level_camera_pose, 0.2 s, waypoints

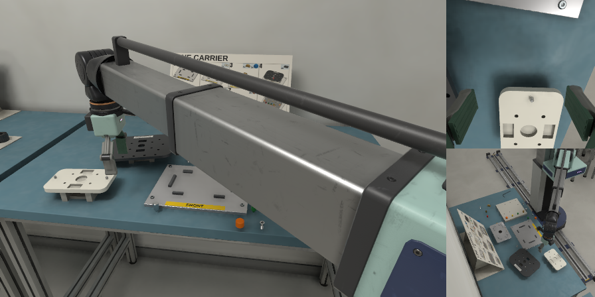R -258 350 602, 1 100 0, 5 0 -100, 91. Base. Camera 1279, 0 46 89, 100 0 0
R436588401501600500505500400091 B500500500

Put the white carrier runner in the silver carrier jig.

R414590398500600499498499400096
